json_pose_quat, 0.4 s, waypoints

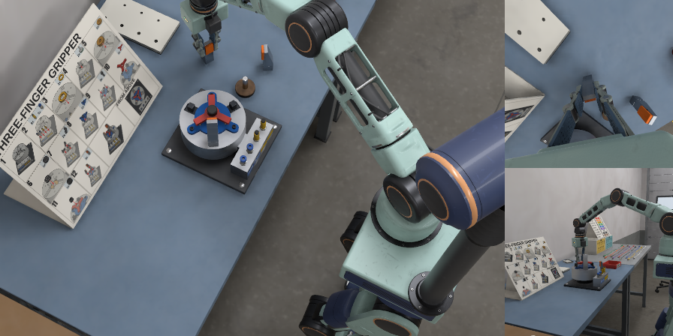R 636 -234 71, 0 0 -100, -51 -86 0, 23. Base. Camera 49 682 1849, 17 -35 -92, -89 -47 1
{"arm": {"position": [0.636, -0.234, 0.071], "rotation": [0.000, -0.964, 0.265, 0.001], "gripper": 0.023}, "base": [0.000, 0.000, 0.000]}

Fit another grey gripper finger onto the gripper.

{"arm": {"position": [0.633, -0.223, 0.095], "gripper": 0.000}}
